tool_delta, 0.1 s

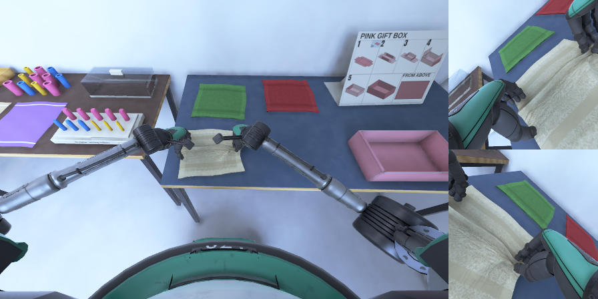R 50 547 389, -5 100 1, -12 -2 99, 3, tips 17 32 125, 24 49 125, 3 50 126, -12 47 122, -28 49 109. L -155 542 373, 5 100 2, -19 3 -98, 60, tips 15 -9 125, 21 -84 125, 4 -84 125, -13 -85 122, -28 -87 109. Base. Head 0 52. Camera 566, 0 83 56, 100 0 0

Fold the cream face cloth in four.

R499500503500500500497t501526491i496487494m501492496r500501500l500500500 L500502502499500499499t500499500i500500500m500500500r500501500l500501500 B500500500
